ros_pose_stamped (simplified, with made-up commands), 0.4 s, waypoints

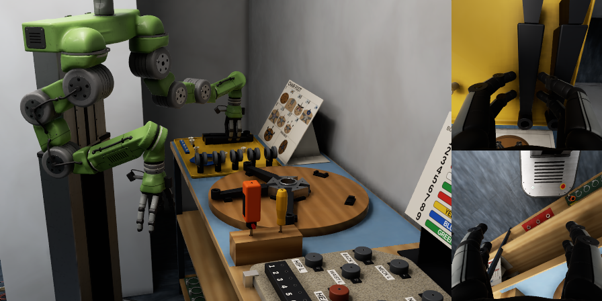R 266 -180 59, 0 0 -100, 0 100 0, 126, tips 18 -74 147, 18 74 147, -18 74 147, -18 -74 147. L 197 752 32, -5 -5 -100, -52 85 -1, 35, tips 19 26 147, 18 -26 147, -18 -25 147, -18 26 146. Base. Camera 966 -1565 782, -31 90 -32, 95 32 -1
right_pose: {position: {x: 0.2658, y: -0.1801, z: 0.0588}, orientation: {x: 0.000, y: -1.000, z: 0.001, w: 0.001}}
right_gripper: {position: 0.1261}
right_thumb: {thumb_x: 0.0184, thumb_y: -0.0738, thumb_z: 0.1467}
right_index: {index_x: 0.0184, index_y: 0.0737, index_z: 0.1467}
right_middle: {middle_x: -0.0184, middle_y: 0.0737, middle_z: 0.1467}
right_ring: {ring_x: -0.0184, ring_y: -0.0737, ring_z: 0.1467}
left_pose: {position: {x: 0.1970, y: 0.7524, z: 0.0322}, orientation: {x: 0.272, y: -0.962, z: 0.015, w: 0.030}}
left_gripper: {position: 0.0354}
left_thumb: {thumb_x: 0.0185, thumb_y: 0.0258, thumb_z: 0.1467}
left_index: {index_x: 0.0184, index_y: -0.0256, index_z: 0.1468}
left_middle: {middle_x: -0.0184, middle_y: -0.0255, middle_z: 0.1466}
left_ring: {ring_x: -0.0184, ring_y: 0.0261, ring_z: 0.1463}
base: {forward: 0.0000, left: 0.0000, turn_left: 0.000}

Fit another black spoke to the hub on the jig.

right_pose: {position: {x: 0.2655, y: -0.1800, z: 0.0589}, orientation: {x: 0.000, y: -1.000, z: 0.000, w: 0.001}}
left_pose: {position: {x: 0.1951, y: 0.7525, z: 0.0312}, orientation: {x: 0.259, y: -0.965, z: 0.011, w: 0.031}}
left_gripper: {position: 0.0353}
left_thumb: {thumb_x: 0.0185, thumb_y: 0.0251, thumb_z: 0.1469}
left_index: {index_x: 0.0184, index_y: -0.0253, index_z: 0.1462}
left_middle: {middle_x: -0.0184, middle_y: -0.0256, middle_z: 0.1470}
left_ring: {ring_x: -0.0184, ring_y: 0.0258, ring_z: 0.1463}
